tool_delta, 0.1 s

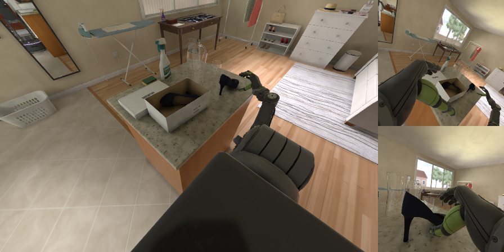R 311 422 700, -54 50 68, 20 -71 68, 74, tips 15 2 124, 21 91 125, 4 92 125, -12 91 122, -27 90 109. L -294 102 130, 74 41 54, 52 17 -84, 96, tips 15 12 123, 21 -106 124, 4 -106 125, -13 -107 122, -28 -104 102. Camera 532, 0 77 64, 100 0 0

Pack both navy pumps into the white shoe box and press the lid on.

R500500531499501500491t500504500i500495500m500495500r500495500l500496500 L500500500500500500500
